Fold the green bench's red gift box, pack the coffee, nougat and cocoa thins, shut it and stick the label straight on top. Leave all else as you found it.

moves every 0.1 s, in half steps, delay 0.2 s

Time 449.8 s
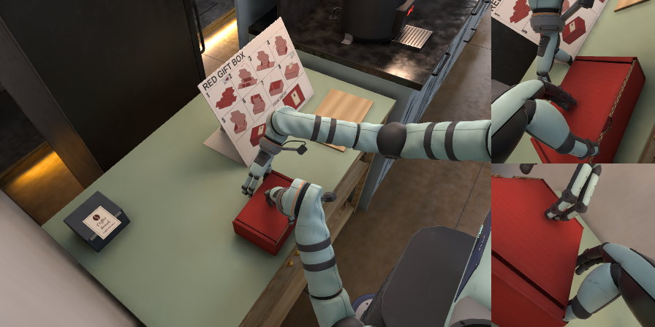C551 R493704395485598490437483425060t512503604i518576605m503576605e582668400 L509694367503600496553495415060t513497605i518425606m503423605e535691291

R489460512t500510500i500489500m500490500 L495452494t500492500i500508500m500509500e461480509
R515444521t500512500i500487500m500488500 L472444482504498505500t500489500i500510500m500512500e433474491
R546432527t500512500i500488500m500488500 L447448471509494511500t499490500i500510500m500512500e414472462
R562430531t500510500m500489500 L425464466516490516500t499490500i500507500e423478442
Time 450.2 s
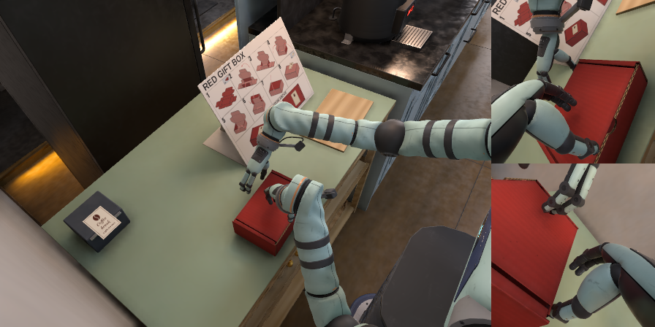C551 R491700396485598490437483425052t512507604i518571605m503572605e580665400 L508689367503600496553495415055t513494605i517427606m503426606e531689292

R568434532t500508500m500495500 L411482465520490517500t500497500i500506500m500506500
R577452530502500493500t500503500i500496500m500496500 L405492464521490519500t500497500
R585474528504502489500i500499500m500499500 L404494465522488521500t500497499i500504499m500503499
R592490530507504486500t501506499i500496499m500496499 L404496465523488522500t501490498i500508499m500504499
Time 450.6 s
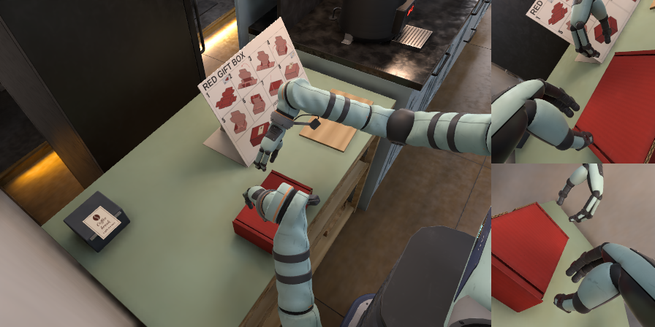C551 R503686403484598491437483425027t512519605i518559605m503558606e591665410 L492682361492599507558510419033t513483605i517438606m503438606e516685281

R597496529507504484500t500502500i500499500m500499500 L405500464523488522500t500498500i500502500m500501500
R597498526507504484500t501506499i500497500m500498499e571496529 L404502465523486522500t500501500i500498500
R590498524506504485500t500499500i500500501m500501500e566494523 L404504465523488522500
R557498515504502489500 L404506465522488521500m500499500
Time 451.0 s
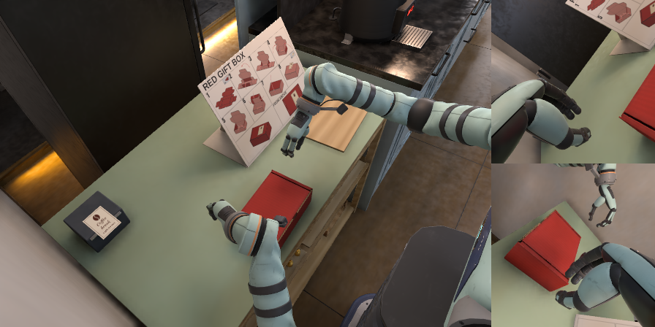C551 R523683410493600497433493426020t513523604i518556605m504556605e607664419 L470682354476595522561532428021t513477604i517444605m503442605e511685266

Ri500501500 L404510465522488521500
L404514465523488522500
L404516465523486522500
L404516465523486522500
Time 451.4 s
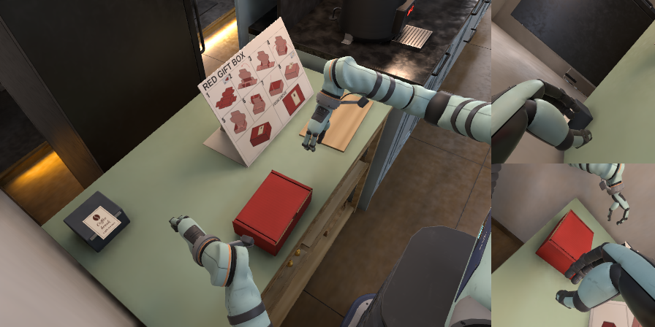C551 R535682414499600500431500427020t513523604i518556606m504556605e617663422 L450682348461586532561550439027t513481604i517440605m503441605e510683256

L412516469522488521500
L449510482513494513500
L485504494
L500500497
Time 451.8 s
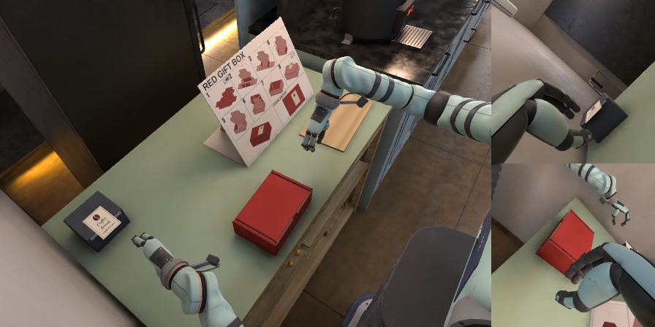C551 R535683414500600500432500427021t513523604i518556605m503557605e617663422 L426686340443571543556571457028t513481604i517440605m503440605e511684256

L504498499500498500500
hold
hold
R502498499 B501500500
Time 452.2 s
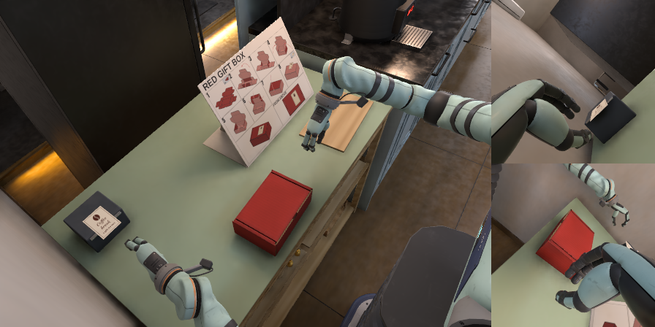C551 R535683413500600500432500427021t513523604i518556605m503557605e617663422 L424686340442569543555572458028t513481604i517440605m503440605e511684257

B509500500
B523500500
B535500500
B542500500
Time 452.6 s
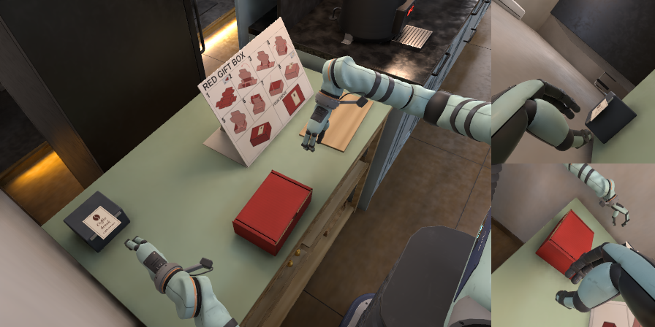C551 R535683414500600500432500427021t513523604i518556605m503557605e615663423 L424686340442569543555573459028t513481604i517440605m503440605e510684258

B541500500
B531500500
B516500500
hold
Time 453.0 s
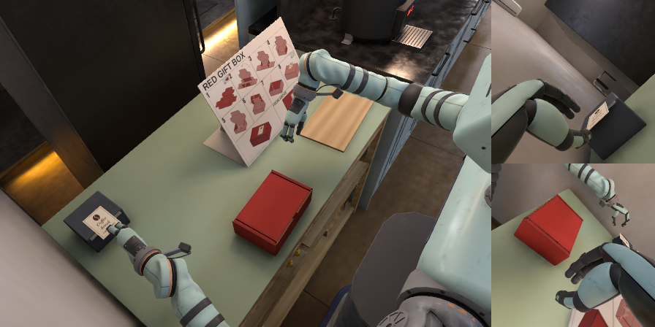C551 R519684425501600500432500427021t513523604i518556605m503557605e601663433 L408688352442569543556572458028t513481604i517440605m503440605e496684269

hold
hold
hold
hold
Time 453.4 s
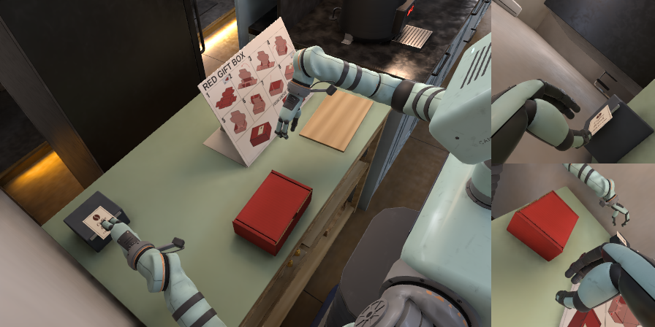C551 R518682427500600500432500427021t513523604i518556605m503557605e599663436 L406686353442569543555573459028t513481604i517440605m503440605e494685270

hold
hold
hold
hold
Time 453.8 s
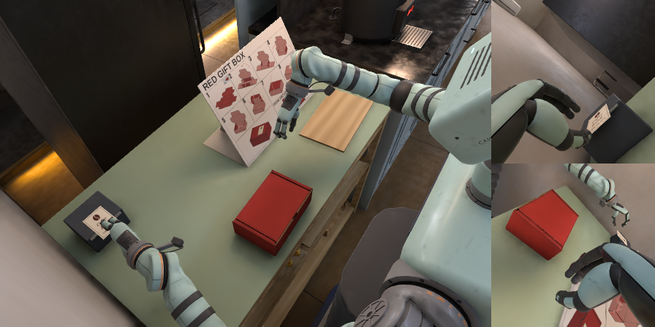C551 R517683427500600500432500427021t513523604i518556605m503557605e599663435 L405687354442569543555572458028t513481604i517440605m503440605e493684271

hold
Le506506513
Le516514526
Le521518532
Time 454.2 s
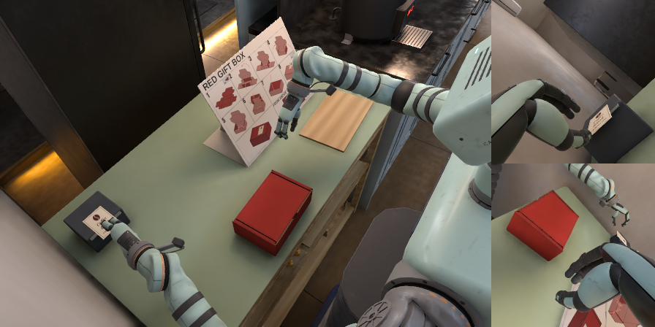C551 R517683427500600500432500427021t513523604i518556605m503557605e599663435 L406687353442569543555572459028t513481604i517440605m503440605e493684270

Le522516536
Le521512535
hold
hold
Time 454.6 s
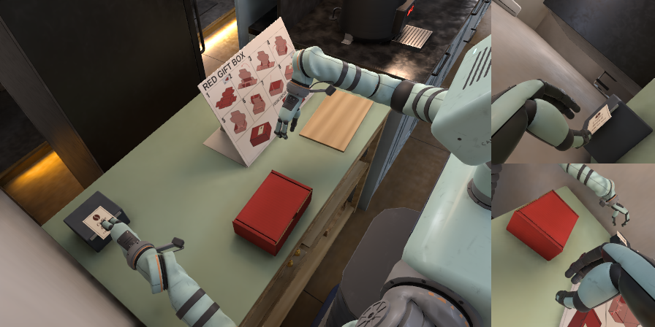C551 R517683427500600500432500427021t513523604i518556605m503557605e599663435 L406687353442569543555572458028t513481604i517440605m503440605e498688276

hold
L488520507
L477540516501500502500
L474534519
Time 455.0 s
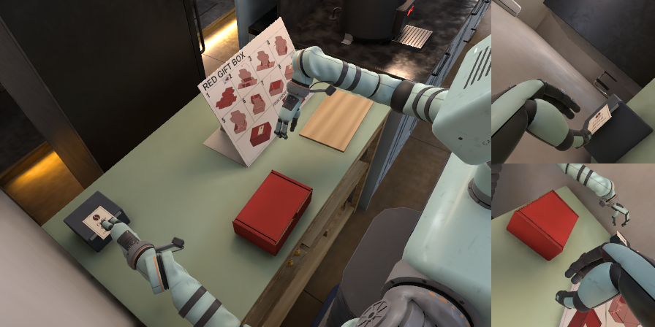C551 R517683427500600500432500427021t513523604i518556605m503557605e599663435 L406687353442569543555572459028t513481604i517440605m503440605e499689278

L474520519
L474510519
L476502518
L486498509
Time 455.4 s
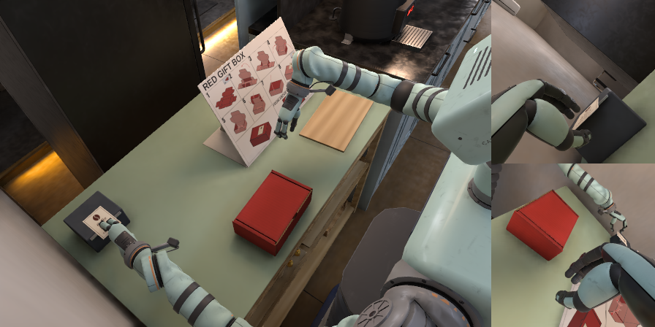C551 R517683427500600500432500427021t513523604i518556605m503557605e599663435 L400694357441568543555573459028t513481604i517440605m503440605e495686283

hold
hold
hold
hold
Lt500495500i500504500m500505500
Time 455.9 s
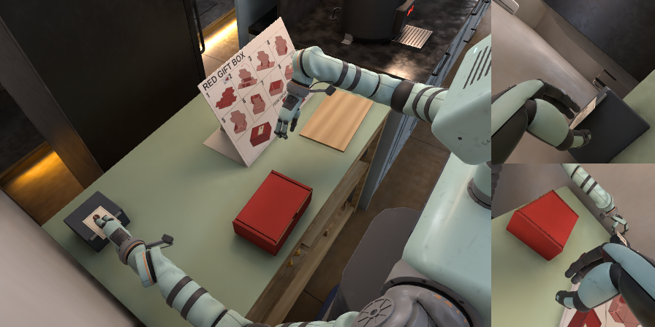C551 R517683427500600500432500427021t513523604i518556605m503557605e599663435 L396695360441568543555573459028t513481604i517440605m503440605e492683286

hold
Li500504500m500505500
L502496499t500496500i500504500m500505500
Li500504500m500505500
Lt500497500i500504500m500505500
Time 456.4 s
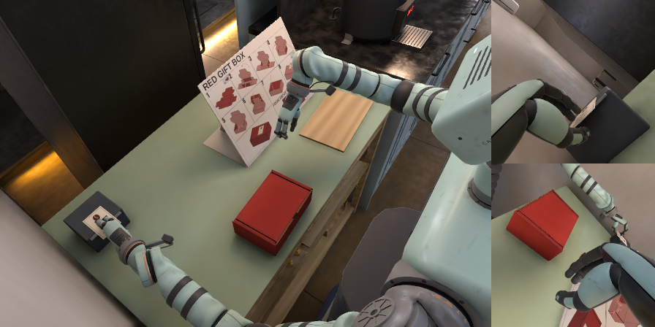C551 R517683427500600500432500427021t513523604i518556605m503557605e599663435 L396695360441568543555573459020t513477604i517443605m503444605e492683286

Lt500497500i500504500m500505500
Lt500497500i500504500m500505500
Lt500496500i500504500m500500499
Lt500496500i500505500m500500499
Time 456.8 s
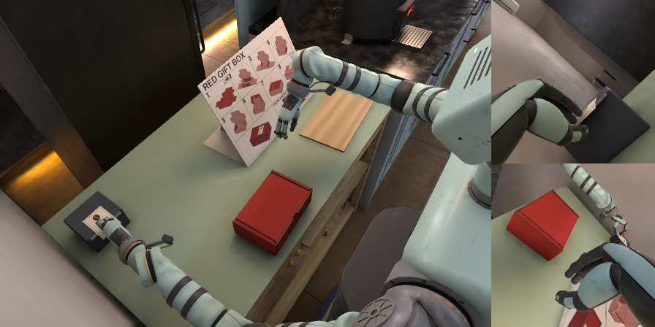C551 R517683427500600500432500427021t513523604i518556605m503557605e599663435 L396695360441568543555573459011t513473604i517448605m503450606e492683286

Lt500496500i500505500
Lt499500500i500501500m500501500
Lt500496499i500502499m500502500
Lt501492497i500505498m500503499
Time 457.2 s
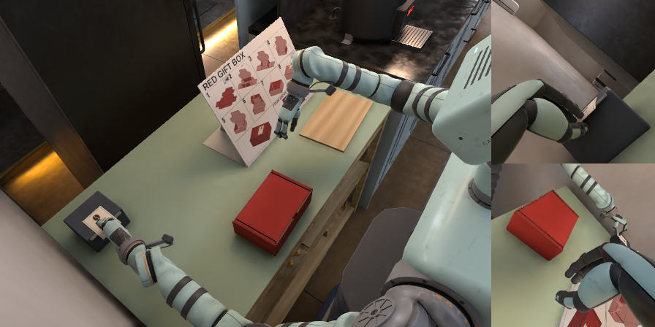C551 R517683427500600500432500427021t513523604i518556605m503557605e599663435 L396695360441568543555573459006t513471605i518453606m503450605e492683286

Lt501489496i500506497m500504498
hold
L500492500i499507497m501505498
L502478499t501494499m501506498
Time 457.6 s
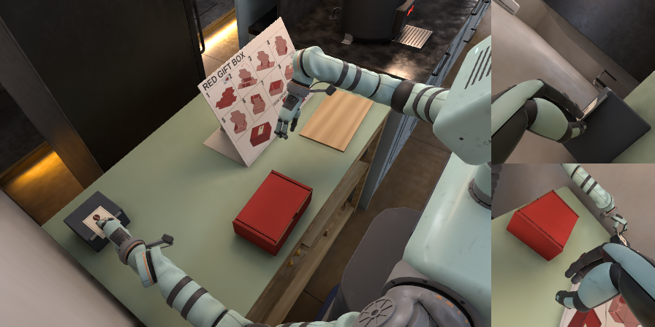C551 R518683427500600500432500427021t513523604i518556605m503557605e599663435 L396695360441568543554573459002t513467603i518453605m503451605e492683286

L505462496i499508497
L514450491t501496499i500506498m500503499
L524434482t501495498
L535416473t501494498
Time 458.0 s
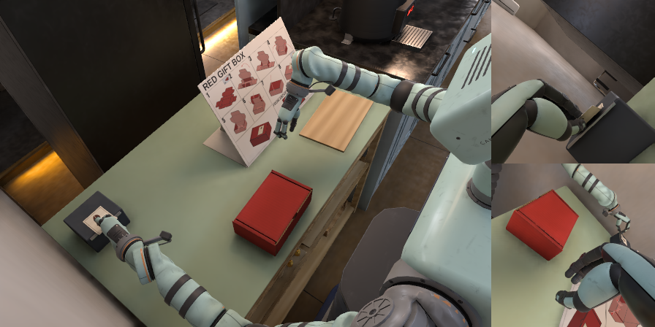C551 R517683427500600500432500427021t513523604i518556605m503557605e599663435 L397690360441569543555573459000t513465603i517456604m504455604e492683285

L532428476
L515466487
L503490497
hold
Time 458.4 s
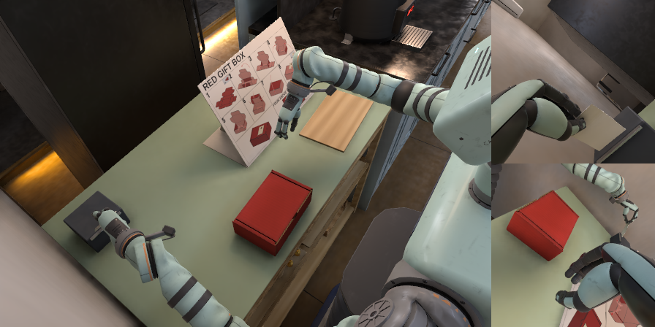C551 R518683427500600500432500427021t513523604i518556605m503557605e599663435 L403675355441568543555573459000t513465603i518456604m504455604e494685281

hold
hold
hold
L502496499
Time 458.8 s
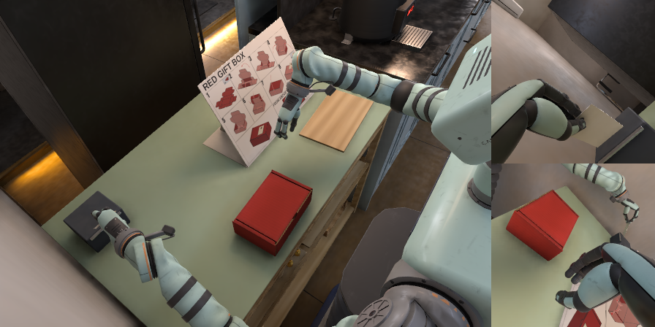C551 R517683427500600500432500427021t513523604i518556605m503557605e599663435 L403675355441568543555573459000t513465603i518456604m504455604e494685281

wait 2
B499500500
B490500500
B475501500
L511488494 B462502500
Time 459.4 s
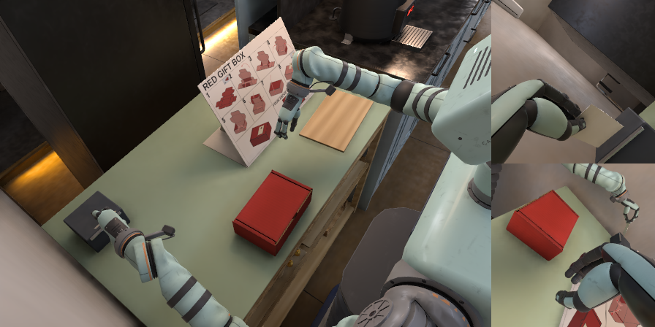C551 R517683427500600500432500427021t513523604i518556605m503557605e599663435 L403675355441568543555573459000t513465603i518456604m504455604e494685281

B455502500
B456502500
B466501500
B482500500
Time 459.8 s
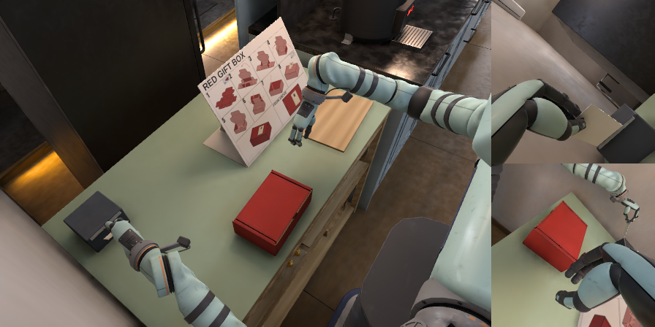C551 R529682417500600500432500427021t513523604i518556605m503557605e611663426 L415674346441568543555573459000t513465603i518456604m504455604e506685271

hold
hold
hold
hold
